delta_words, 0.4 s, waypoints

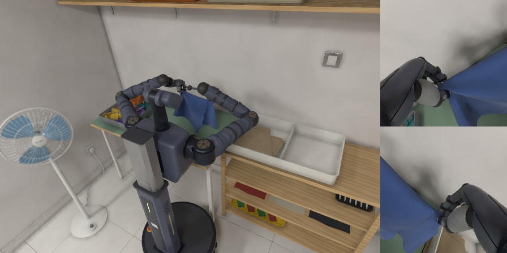R 64 817 1364, 11 97 23, 38 -26 89, 0, tips 16 39 123, 20 53 125, 4 52 125, -13 47 122, -28 49 109. L -125 818 1489, 17 97 20, -58 26 -77, 5, tips 17 -38 123, 21 -58 125, 4 -57 125, -12 -52 122, -27 -53 109. Base. Camera 1880, -6 60 80, 100 9 0

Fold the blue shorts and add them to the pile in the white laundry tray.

R left 4 up 4 near 4 tipaway 0t501511496i500494498m500497499r500500500l500500500 L left 4 up 4 near 4 tipaway 0 close 5t500489495i500509497m500504498r499500500l500500500 B500500500
